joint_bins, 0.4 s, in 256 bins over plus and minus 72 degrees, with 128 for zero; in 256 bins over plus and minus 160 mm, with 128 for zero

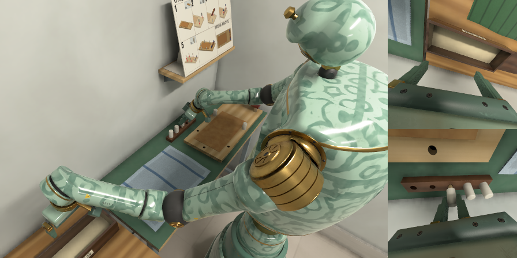R joints 30 32 -41 80 47 -64 40, 552 -261 66, 52 8 -85, -16 99 0, 20. L joints 38 5 28 81 40 -126 16, 530 419 179, 26 -1 -97, 0 100 -1, 110. Torso joints 448. Base. Camera 67 578 882, 33 -67 -67, -87 -49 6

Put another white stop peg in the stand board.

107 133 137 164 113 102 171 0 128 128 128 128 128 128 128 255 128 128 128 128
